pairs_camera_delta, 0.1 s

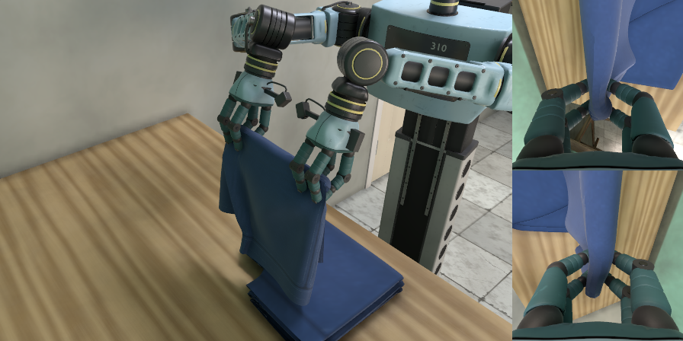R -34 -59 931, -29 90 33, -71 3 -70, 4, tips 18 -7 130, 19 12 131, -19 7 131, -19 -11 131. L 96 33 792, -29 90 33, 73 -1 68, 3, tips 20 10 128, 19 -9 128, -19 -11 128, -19 6 128. Base. Camera 778, -1 -83 -56

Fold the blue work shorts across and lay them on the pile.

R: position x=+0 y=-1 z=+0 rotation rx=-0.3 ry=+0.2 rz=+0.0 grip=-4 thumb thumb_x=+1 thumb_y=+29 thumb_z=-21 index index_x=+0 index_y=-42 index_z=-35 middle middle_x=+0 middle_y=-44 middle_z=-39 ring ring_x=+0 ring_y=+42 ring_z=-35 | L: position x=+0 y=-1 z=+0 rotation rx=-0.2 ry=+0.1 rz=-0.1 grip=-3 thumb thumb_x=-1 thumb_y=-25 thumb_z=-16 index index_x=+0 index_y=+36 index_z=-28 middle middle_x=+0 middle_y=+35 middle_z=-27 ring ring_x=+0 ring_y=-34 ring_z=-29 | base forward=-2 left=+32 turn_left=-0.3
